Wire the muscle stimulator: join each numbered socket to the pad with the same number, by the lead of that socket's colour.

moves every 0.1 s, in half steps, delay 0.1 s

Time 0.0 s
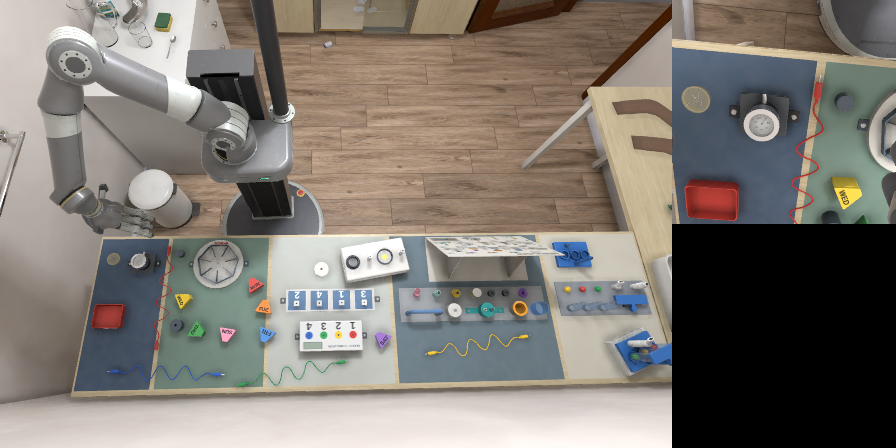C571 R326815355500600500600500505152t500408676i530590678m500590678r470590678e363671409

hold
B495500500
B483500500
B470500500
B468500500
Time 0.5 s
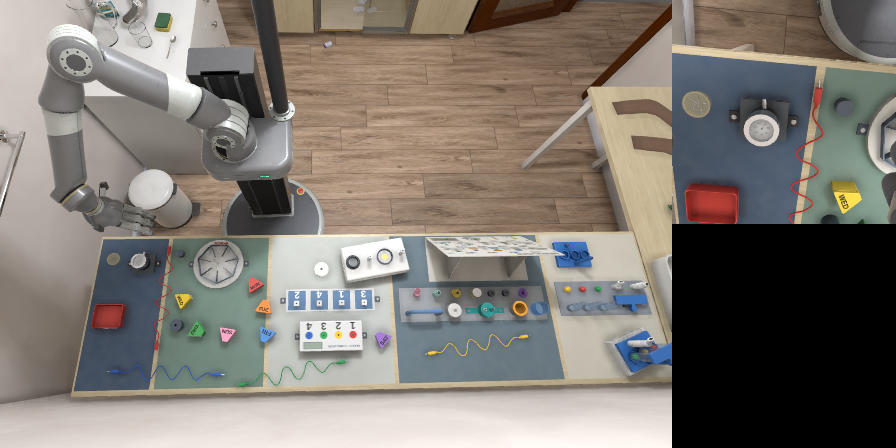C571 R326815361500600501600500505152t500408676i530590678m500590678r470590678e363671415

B477500500
hold
hold
hold
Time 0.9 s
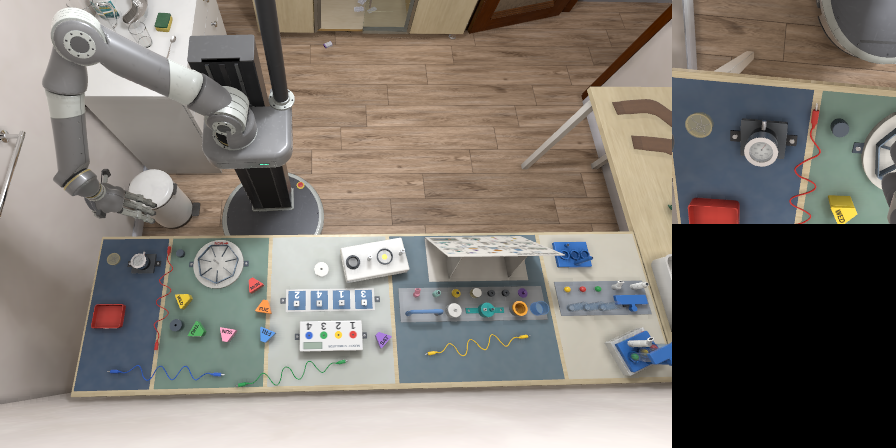C571 R326815367500600500600500505152t500408676i530590678m500590678r470590678e363671421

hold
hold
hold
hold
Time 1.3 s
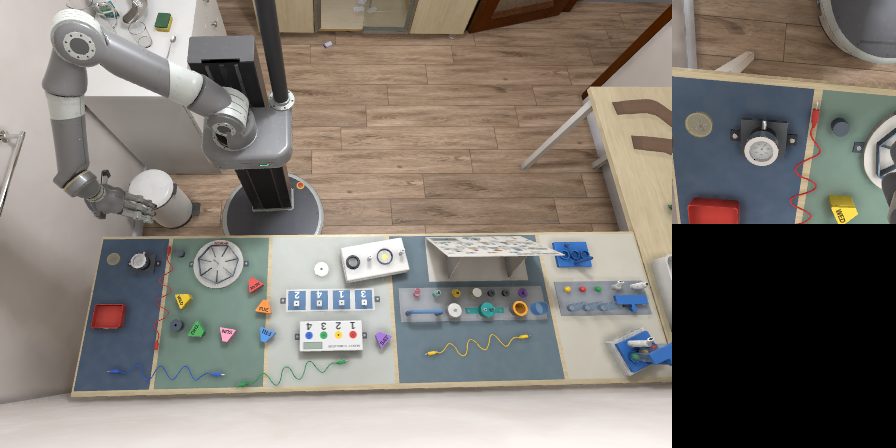C571 R326815368500600500600500505152t500408676i530590678m500590678r470590678e363671421

hold
hold
hold
hold
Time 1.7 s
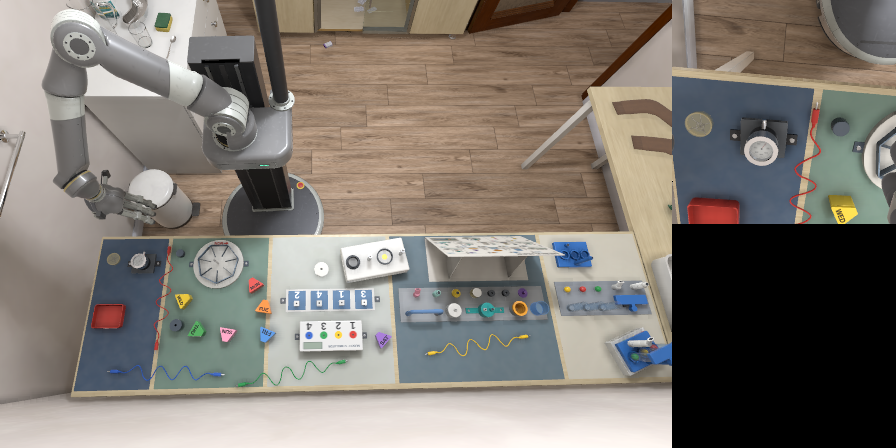C571 R326815368500600500600500505152t500408676i530590678m500590678r470590678e363671421

R500498500e508504503
Re511508505
Re513510506
Re514512508
